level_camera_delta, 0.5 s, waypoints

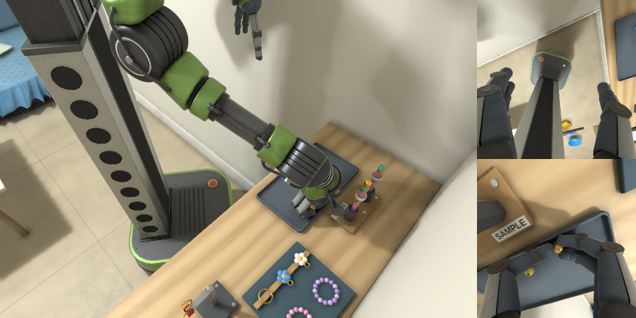R 173 663 383, 0 100 0, -93 0 -38, 4, tips 0 -11 129, 12 10 131, -12 9 131. L 20 414 765, 2 100 -1, 30 -2 -95, 126, tips 0 75 145, 12 -74 147, -12 -74 147. Base. Camera 669, -2 77 64, 100 3 0

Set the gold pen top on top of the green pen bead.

R500477500500500500496t500504498i500497498m500496498 L500500500 B500500500
